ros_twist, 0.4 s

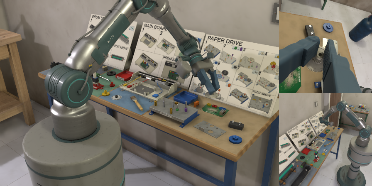R 420 -435 135, -60 -56 -57, -74 66 14, 12. Base. Camera -778 -559 741, 83 31 -46, 33 -94 -6

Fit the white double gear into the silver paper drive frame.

twist: {linear: {x: -0.022, y: 0.229, z: 0.003}, angular: {x: 0.00, y: 0.00, z: -0.27}}
gripper: {position: 0.010}
cmd_vel: {linear: {x: 0.000, y: 0.000}, angular: {z: 0.000}}
